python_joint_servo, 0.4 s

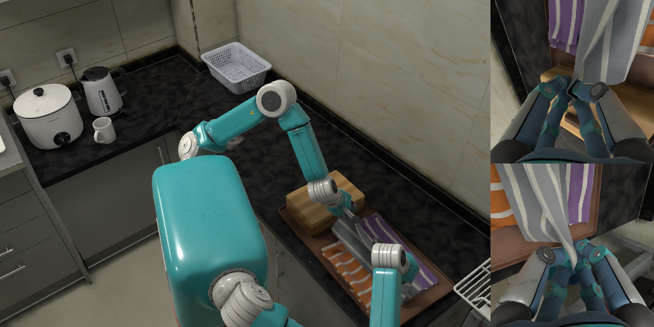R joints 51 50 -33 115 52 -88 89, 538 -220 134, 53 16 -83, 74 -56 37, 0, tips 0 -3 123, 7 0 125, 0 8 128, -5 0 127. L joints 138 18 -124 106 -88 51 -11, 473 42 141, 53 18 -83, -37 -83 -42, 0, tips 0 4 123, 8 0 126, 0 -6 124, -5 0 127. Torso joints 331. Base. Camera -28 -786 1259, 15 71 -69, 96 -27 -7
right.servo_j([0.898, 0.879, -0.569, 2.009, 0.905, -1.540, 1.551])
right.gripper.move(0.000)
right.move_thumb(0.000, -0.003, 0.123)
right.move_index(0.007, 0.000, 0.125)
right.move_middle(0.000, 0.008, 0.128)
right.move_ring(-0.005, 0.000, 0.127)
left.servo_j([2.414, 0.311, -2.171, 1.852, -1.535, 0.885, -0.191])
left.gripper.move(0.000)
left.move_thumb(0.000, 0.004, 0.123)
left.move_index(0.008, 0.000, 0.126)
left.move_middle(0.000, -0.006, 0.124)
left.move_ring(-0.005, 0.000, 0.127)
torso.move(0.331)
base.move(0.000, 0.000, 0.000)

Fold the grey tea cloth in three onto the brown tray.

right.servo_j([0.944, 0.816, -0.617, 1.867, 0.884, -1.509, 1.489])
right.move_thumb(0.000, 0.030, 0.090)
right.move_index(-0.037, 0.000, 0.071)
right.move_middle(0.000, -0.045, 0.065)
right.move_ring(0.049, 0.000, 0.065)
left.servo_j([2.334, 0.324, -2.196, 1.766, -1.534, 0.859, -0.280])
left.move_thumb(0.000, -0.031, 0.091)
left.move_index(-0.039, 0.000, 0.069)
left.move_middle(0.000, 0.036, 0.072)
left.move_ring(0.044, 0.000, 0.067)
